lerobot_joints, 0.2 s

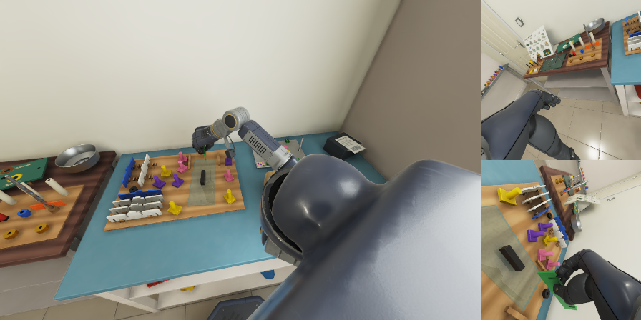R joints 77 56 -63 93 67 -67 -58, 540 -406 135, 40 -30 -86, 66 75 5, 0, tips 15 40 124, 24 54 125, 7 55 125, -10 42 56, -22 41 51. L joints 93 76 -44 115 85 -101 13, 354 394 283, 0 0 -100, -100 0 0, 96, tips 15 12 123, 21 -106 124, 4 -106 125, -13 -107 122, -28 -104 102. Torso joints 488. Base. Head -52 44. Camera 83 -65 603, 44 -57 -70, -79 -62 0
{"right_j1.pos": 76.6, "right_j2.pos": 56.1, "right_j3.pos": -62.5, "right_j4.pos": 92.6, "right_j5.pos": 67.3, "right_j6.pos": -67.1, "right_j7.pos": -58.4, "right_grip.pos": 0, "right_thumb_x.pos": 15.0, "right_thumb_y.pos": 39.6, "right_thumb_z.pos": 124.3, "right_index_x.pos": 24.3, "right_index_y.pos": 54.3, "right_index_z.pos": 125.1, "right_middle_x.pos": 7.3, "right_middle_y.pos": 54.5, "right_middle_z.pos": 125.3, "right_ring_x.pos": -10.3, "right_ring_y.pos": 41.9, "right_ring_z.pos": 56.2, "right_little_x.pos": -21.6, "right_little_y.pos": 41.3, "right_little_z.pos": 51.0, "left_j1.pos": 93.1, "left_j2.pos": 76.3, "left_j3.pos": -44.2, "left_j4.pos": 115.3, "left_j5.pos": 85.4, "left_j6.pos": -101.4, "left_j7.pos": 13.5, "left_grip.pos": 100, "left_thumb_x.pos": 15.1, "left_thumb_y.pos": 12.1, "left_thumb_z.pos": 123.1, "left_index_x.pos": 21.1, "left_index_y.pos": -105.7, "left_index_z.pos": 124.2, "left_middle_x.pos": 4.0, "left_middle_y.pos": -106.2, "left_middle_z.pos": 125.3, "left_ring_x.pos": -12.5, "left_ring_y.pos": -106.9, "left_ring_z.pos": 121.6, "left_little_x.pos": -28.1, "left_little_y.pos": -104.4, "left_little_z.pos": 102.2, "t1.pos": 487.6, "forward.pos": 0.0, "left.pos": 0.0, "turn_left.pos": 0.0, "pan.pos": -51.9, "tilt.pos": 44.0}

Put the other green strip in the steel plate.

{"right_j1.pos": 83.5, "right_j2.pos": 55.2, "right_j3.pos": -60.8, "right_j4.pos": 92.7, "right_j5.pos": 72.0, "right_j6.pos": -70.5, "right_j7.pos": -65.8, "right_grip.pos": 0, "right_thumb_x.pos": 16.6, "right_thumb_y.pos": 57.0, "right_thumb_z.pos": 117.7, "right_index_x.pos": 22.3, "right_index_y.pos": 46.6, "right_index_z.pos": 122.2, "right_middle_x.pos": 5.4, "right_middle_y.pos": 45.7, "right_middle_z.pos": 121.4, "right_ring_x.pos": -10.5, "right_ring_y.pos": 42.2, "right_ring_z.pos": 56.0, "right_little_x.pos": -21.2, "right_little_y.pos": 41.3, "right_little_z.pos": 50.8, "left_j1.pos": 93.0, "left_j2.pos": 76.4, "left_j3.pos": -44.2, "left_j4.pos": 115.3, "left_j5.pos": 85.4, "left_j6.pos": -101.4, "left_j7.pos": 13.5, "left_grip.pos": 100, "left_thumb_x.pos": 15.1, "left_thumb_y.pos": 12.1, "left_thumb_z.pos": 123.1, "left_index_x.pos": 21.1, "left_index_y.pos": -105.7, "left_index_z.pos": 124.2, "left_middle_x.pos": 4.0, "left_middle_y.pos": -106.2, "left_middle_z.pos": 125.3, "left_ring_x.pos": -12.5, "left_ring_y.pos": -106.9, "left_ring_z.pos": 121.6, "left_little_x.pos": -28.1, "left_little_y.pos": -104.4, "left_little_z.pos": 102.2, "t1.pos": 487.3, "forward.pos": 0.0, "left.pos": 0.0, "turn_left.pos": 0.0, "pan.pos": -51.9, "tilt.pos": 44.0}
